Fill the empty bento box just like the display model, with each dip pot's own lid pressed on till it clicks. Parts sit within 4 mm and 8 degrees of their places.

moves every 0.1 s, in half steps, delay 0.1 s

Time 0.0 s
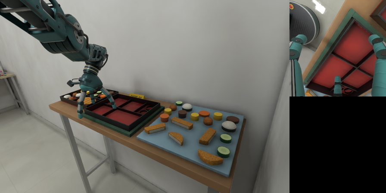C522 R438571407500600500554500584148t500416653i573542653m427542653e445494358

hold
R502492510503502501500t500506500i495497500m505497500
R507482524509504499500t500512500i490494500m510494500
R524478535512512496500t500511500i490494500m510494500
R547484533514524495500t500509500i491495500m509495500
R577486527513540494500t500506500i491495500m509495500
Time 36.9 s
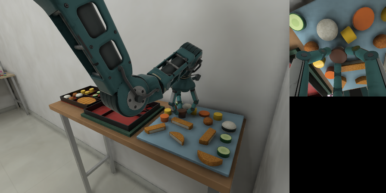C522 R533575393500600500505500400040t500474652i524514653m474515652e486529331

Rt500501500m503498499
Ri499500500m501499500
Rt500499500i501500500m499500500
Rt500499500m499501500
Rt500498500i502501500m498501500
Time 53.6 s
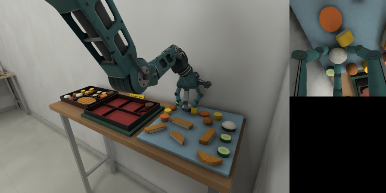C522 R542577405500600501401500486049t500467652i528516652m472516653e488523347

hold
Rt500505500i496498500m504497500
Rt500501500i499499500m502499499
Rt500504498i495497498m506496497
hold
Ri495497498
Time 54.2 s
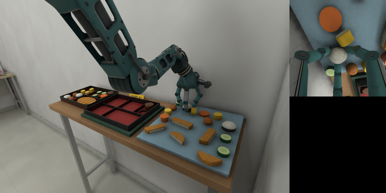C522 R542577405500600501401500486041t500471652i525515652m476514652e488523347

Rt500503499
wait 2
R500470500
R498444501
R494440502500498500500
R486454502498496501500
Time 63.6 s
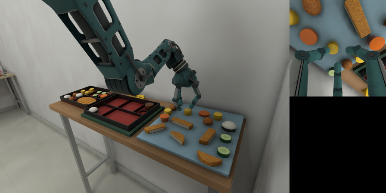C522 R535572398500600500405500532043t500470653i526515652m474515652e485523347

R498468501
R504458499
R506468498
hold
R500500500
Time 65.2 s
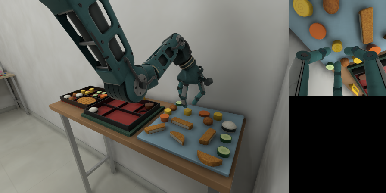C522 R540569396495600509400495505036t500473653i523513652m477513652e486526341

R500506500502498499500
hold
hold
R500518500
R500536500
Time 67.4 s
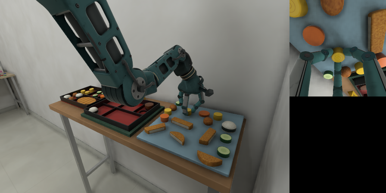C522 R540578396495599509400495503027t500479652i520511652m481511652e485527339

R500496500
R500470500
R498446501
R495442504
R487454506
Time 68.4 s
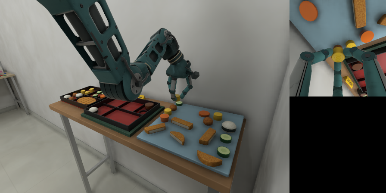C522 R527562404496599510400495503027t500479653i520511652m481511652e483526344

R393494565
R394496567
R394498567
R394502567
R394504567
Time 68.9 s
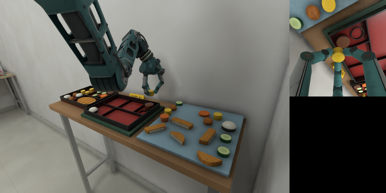C522 R499561421496599509400495503027t500479653i520511652m481511652e473523353

R394506567
R395508565
R395512565
R397514564
R412518554
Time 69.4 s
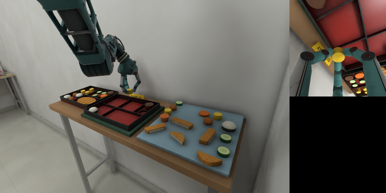C522 R472564439496599509400495503027t500479653i520511652m481511652e462514367

R433522541
R460526524
R482530513
R495540504
R498548501
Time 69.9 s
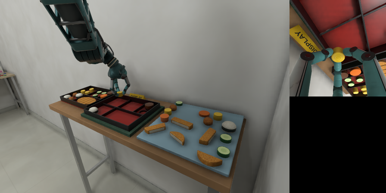C522 R459570447496599509400495503027t500479653i520511652m481511652e454503377

R500544500
R500530500
R501514502
hold
R502500499
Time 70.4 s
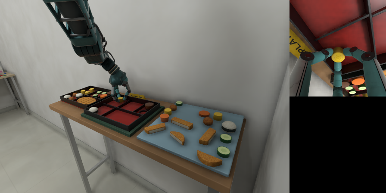C522 R459578447495599509400495503027t500479653i520511652m481511652e454500380

hold
Rt500504498i495498498m504498498
Rt500501500i498499500m501499500
Rt500499500i501500500m499500500
Rt500499500i501501500
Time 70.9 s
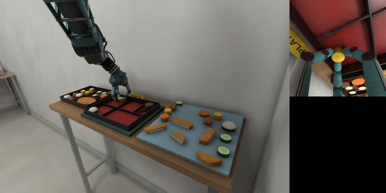C522 R459578447495599509400495503028t500478653i520512653m480512652e454500380

Rt500498500i502501500m499501500
Rt500497500i502501500m498501500
Rt500498500
Rt500498500
R500496500m501500500
R500470500
R502446499i499500500
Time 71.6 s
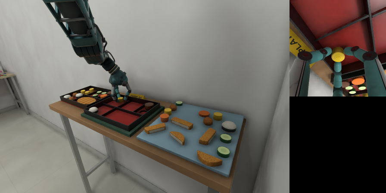C522 R459578447495599509400495503035t500474653i523513653m478513652e454500380

R505442496t500500499m499500500
R513454491
R533466480
R555472466499500498500
R582480451
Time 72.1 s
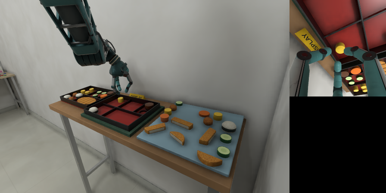C522 R463566444495599510400495503034t500474652i522513653m478513652e456506374

R601484440496500498500
R612490434
R610492435496500498500
R610496435
R609496436496500498500
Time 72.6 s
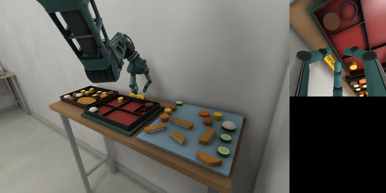C522 R490562428496600507400496503034t500474652i522513653m478513652e467518362

R610498435
R610500435497500497500
R609502434497500497500
R610504435497500497500
R610506435496500498500
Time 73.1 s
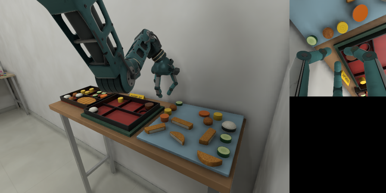C522 R518562411497600505400497503034t500474652i522513653m478513652e478523351

R610508435496502498500
R609510434497502497500
R609510434497500497500
R610512435497500497500
R607516438497500497500
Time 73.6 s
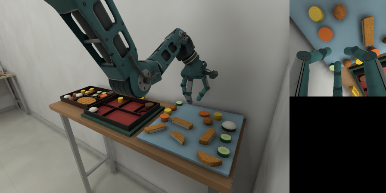C522 R547564394498600502400498503034t500474652i522513653m478513652e489524344

R591518446497500497500
R572520458497500497500
R545522472
R522522486
R506514495
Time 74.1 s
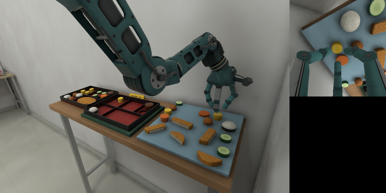C522 R566570383500600500400500504034t500474652i522513653m478513652e498521341

hold
hold
hold
R500518503t500499500i502501500m499501500
R500532503
R498534501
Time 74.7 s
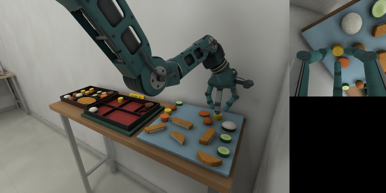C522 R566572382500600500400500504035t500474652i522513653m477513652e498521341

R500522500
R500512500
hold
hold
hold
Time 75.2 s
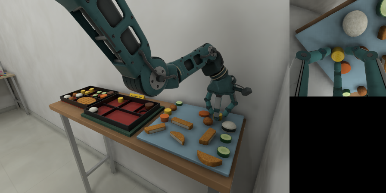C522 R566577383500600500400500504037t500473652i524514653m477513652e498522341

Rt500504500i495497500m504498500
hold
Rt500504500i495497500m504497500
Rt500505500i496498500m504497500
Rt500502499i496498498m503498498
Rt500502499i495497498m504498498
hold
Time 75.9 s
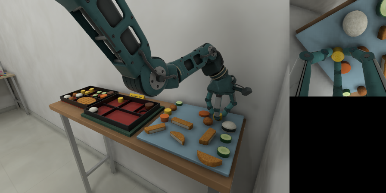C522 R566577383500600500400500504028t500478653i519511653m481511653e498522341

Ri496498498m503498499
hold
hold
hold
R500470500
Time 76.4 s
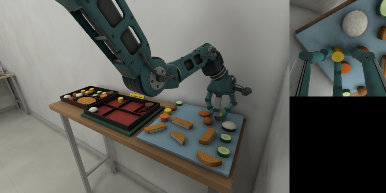C522 R566577383500600500400500504028t500477652i519511652m481511652e498522341

R498444501
R494438502500498500500
R485454504498496501500
R466466516501488502500
R444472529501480502500
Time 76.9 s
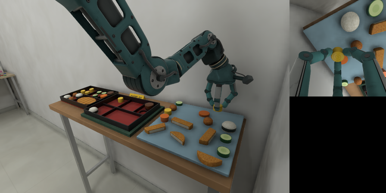C522 R564565383500600500400500502028t500477652i519511652m481511652e497522341

R416478540503472503500t500503498
R400482549503466503500
R389490552503464503500i496497498m504497498
R388492553504464505500t500503499i495497498m504497498
R389494552504464505500m504497498
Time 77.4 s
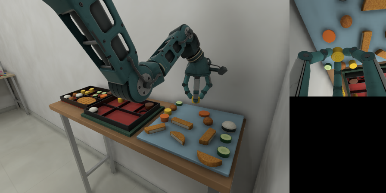C522 R544561394499600502403499477028t500477652i519511652m481511652e488526340

R391494554504462505500m504497498
R388498553502462506500m504497498
R388498553502462506500
R389500552504464505500i496497498m503498499
R391500554504464505500i496497498m503497499
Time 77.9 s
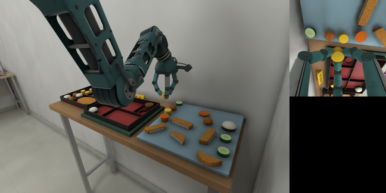C522 R514560407494600503416497447028t500477652i519511652m481511652e478528341

R391502554504464505500i495497498m504497498
R389504555504462505500t500502500i497497499m502498499
R391506554504462505500m502498499
R391506554504464505500t500503499i496497498m503497499
R391506554504464505500i496496498m504497499
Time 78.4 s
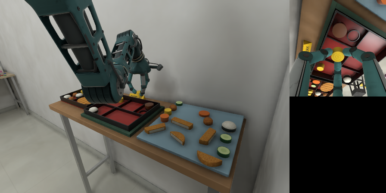C522 R483561422490599503441496420028t500477652i519511653m481511652e469526346

R388508553504464505500t500504498i495496497m504497498
R391512554505464503500i496496498m504497498
R394514551505464503500t500503499i496496498m504497498
R408516544504468505500i496496498m504497498
R428520535504476505500
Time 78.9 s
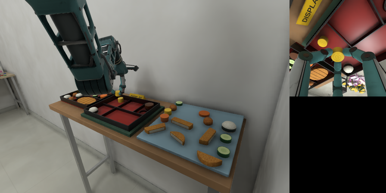C522 R457563435487599502466498406027t500478652i519511652m481511652e462523353

R456524522503484503500
R478530511
R493540504501498502500i497497499m503497499
R498548501t500502499i497497499m502498499
R502544499i497497499m502498499
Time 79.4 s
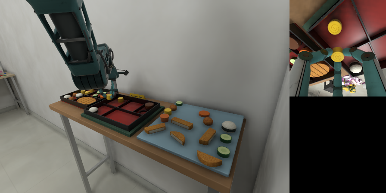C522 R446571440484599502479498402028t500477652i519511652m481511652e459521357

R502530499i497497498m502497498
R502514499i497497498m502497498
R500504500
hold
hold
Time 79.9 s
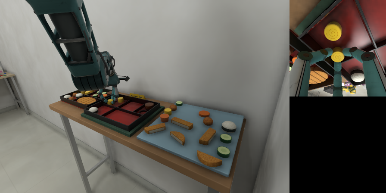C522 R446577440484599502479499402028t500477652i519511652m481511652e459521356

Ri498498499m502498499
Rt500501500i499499500m501499500
Rt500499500i501500500m499500500
Rt500498500i501501500m499501500
Rt500498500i502501500m498501500
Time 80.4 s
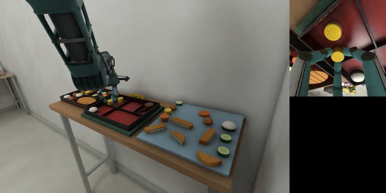C522 R446577440484599502479499402029t500477652i520511652m480512652e459521356

Rt500498500
Rt500499500
hold
R500496500
R500472500i502501500
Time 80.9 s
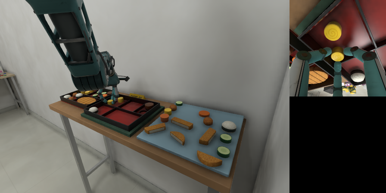C522 R446577440484599502479499402034t500474652i521512652m478513652e459521356

R500446500t500499500m499501500
R504440499500502500500
R513454494499508498500
R534466481497522500500
R557472468496538498500
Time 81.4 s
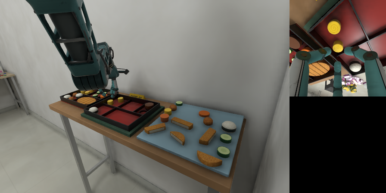C522 R447567440485599503477499403036t500474652i523513652m477513652e459521356

R583482453495556497500
R601488443493570495500
R608494439493576495500
R608498439492576494500
R608502439490576495500
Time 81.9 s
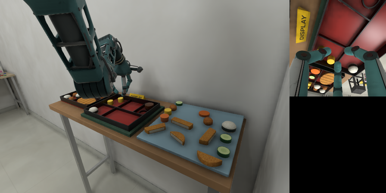C522 R468562428489599505432496426036t500473652i523513652m477513652e464525349

R611504439490576495500
R611508439493576495500
R610512438492576494500
R610516438492574494500
R607516443492572494500
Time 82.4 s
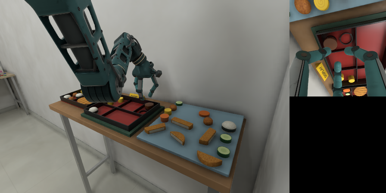C522 R496564412496600504401496486036t500473652i523513652m477513652e470527345

R592520451493564495500
R573522462495550497500
R546524474496532498500
R524522488496516498500
R506514495
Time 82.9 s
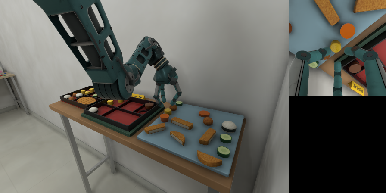C522 R518569400500600501406499535036t500473652i523513652m477513652e478526346

hold
hold
R500500500
R500504500
R500518500
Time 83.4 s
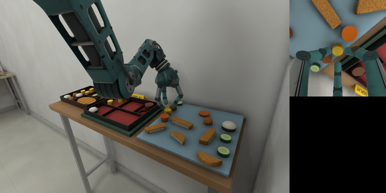C522 R519571400500600500407500537036t500473652i523513652m477513652e478525346

R500530500
R500530500
R498522501
R498512501
R501504502
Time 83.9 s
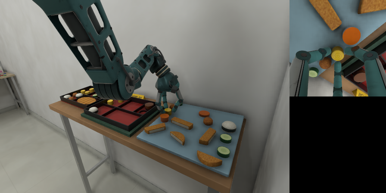C522 R519577400500600499407500537036t500473652i523513652m477513652e478526346

hold
hold
Rt500502500i498499500m501499500
Rt500504500i496497500m503498500
hold
Rt500504501i496497500m503498501
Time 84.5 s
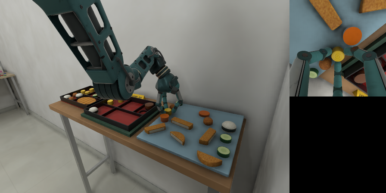C522 R519577400500600499407500537032t500476652i521512653m479512652e478526346

Rt500504501i496498500m503498501
Rt500501500i498499499m501500500
Rt500503497i494497497m505497497
Rt500504497i493496497
hold
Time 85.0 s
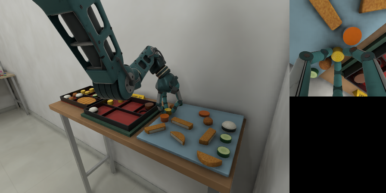C522 R519577400500600499407500537028t500478652i519511653m481511652e478526346

Rt500503499i496498498m503499499
hold
hold
R500470500
R498444501
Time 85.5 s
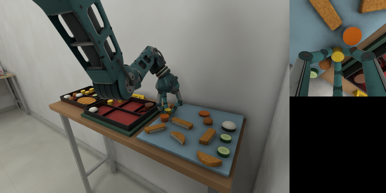C522 R519577400500600499407500537028t500478652i519511652m481511652e478526346

R495440504503498500500
R487454506500494500500
R466466516500482500500
R442472531500470500500
R416482543500456500500
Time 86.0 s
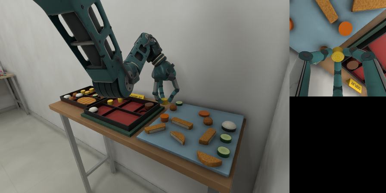C522 R512564403500600500403500526028t500478652i519511652m481511652e476525347

R398488553500448500500
R388494556500442500500
R386498557500442500500
R389502558498442501500
R389506558500442500500
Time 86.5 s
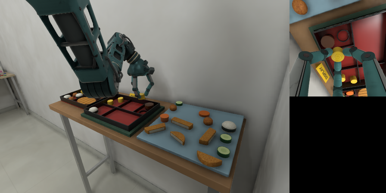C522 R487562416501600500402501482028t500478652i519511652m481511652e467525350

R389510558501442502500i495497498m504497498
R392514555501444502500t500504499
R407516551501452502500
R426518539501462502500i495496498m504497498
R454524523501476502500m504497498
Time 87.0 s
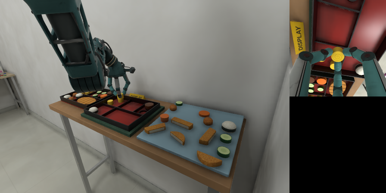C522 R459566431501600500423501436027t500478652i519511652m481511652e456521356

R478530511501488502500
R493542504t500503499i496497499m503498499
R498550501501498502500i497497499
R502544499i496497499
R502530499500500500500i496497498m503498499
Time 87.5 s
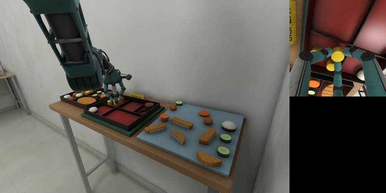C522 R456576432500600500427500431028t500478652i519511653m481511652e456521355

R502514499
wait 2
Rt500502499i497498499m502498499
Rt500501500i499499500m501499500
Rt500499500i501500500m499500500
Rt500499500i501501500m499501500
Rt500498500i502501500m498501500
hold
R500496500
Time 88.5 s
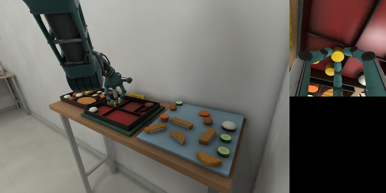C522 R456578432501600500427500432032t500476653i521512653m479512652e456522355

R500472500
R501446502
R505442496500502500500
R512454490500504500500
R533466474500510500500
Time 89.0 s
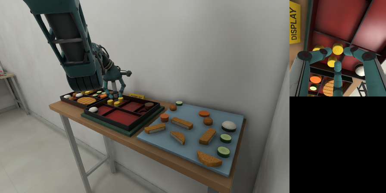C522 R456568432501600500427501432033t500475653i521512653m478513652e456521356

R556472458500516500500
R580478437500522500500
R597484423498528501500
R603490415497530500500
R605494416499532498500
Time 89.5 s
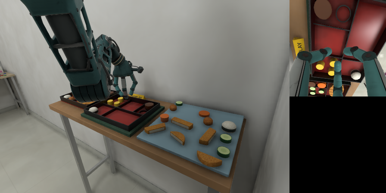C522 R475562417500600500415500447033t500475653i521512653m478513652e462526347

R605496416499532498500
R605498416500532500500
R605500416499530498500
R605502416499530498500
R605502416499530498500
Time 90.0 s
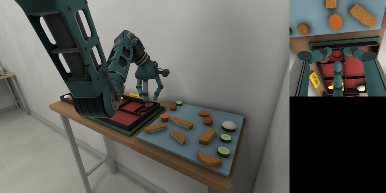C522 R502561395500600500404500472033t500475653i521512653m478513652e469531333

R605504416499530498500
R605506416499532498500
R605508416499532498500
R606510418499530498500
R606512418499530498500
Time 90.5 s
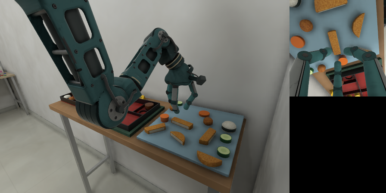C522 R531563371500600500400500502033t500475653i521512653m478513652e475532325

R606514418499530498500
R603516420499530498500
R589520432499526498500
R571522445499520498500
R545522467500514497500
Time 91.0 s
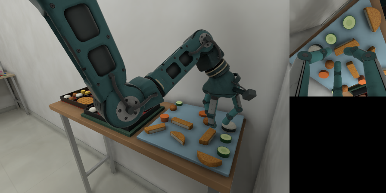C522 R553567354499600500403499524033t500475653i521512653m478513652e483531324

R524520485
R509514495499502498500
hold
hold
hold
R498522501t500497500i503502500m497502500
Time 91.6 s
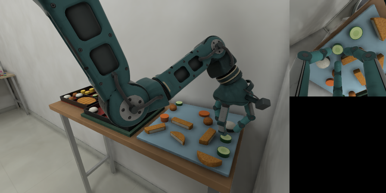C522 R558571350500600500404500529033t500475653i521512653m478513652e486530324

R498542501
R498544501m498501500
R501528502
R501514502
hold
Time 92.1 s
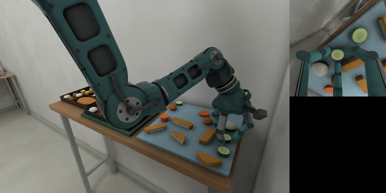C522 R558578350500600500404500529039t500472653i524514653m476514652e484531323

hold
hold
Rt500506500i495497500m504497500
hold
Rt500506500i495497500m504497500
Rt500501499i498499499m501499499
